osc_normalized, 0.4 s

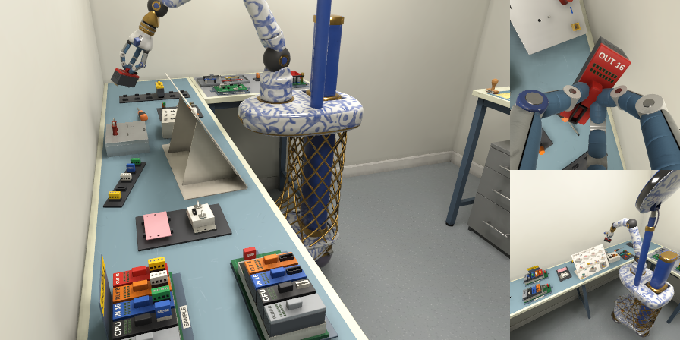R 643 -32 252, 52 -2 -85, 60 -70 38, 5, tips 0 -15 146, 5 7 143, -5 7 143. Base. Camera 645 1539 578, -27 -85 -45, -95 30 0

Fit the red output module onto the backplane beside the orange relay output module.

[0.000, 0.000, 0.000, 0.000, 0.000, 0.000, 0.66, 0.000, 0.000, 0.000, 0.000, 0.000, 0.000, 0.000, 0.000, 0.000, 0.003, 0.055, 0.000]
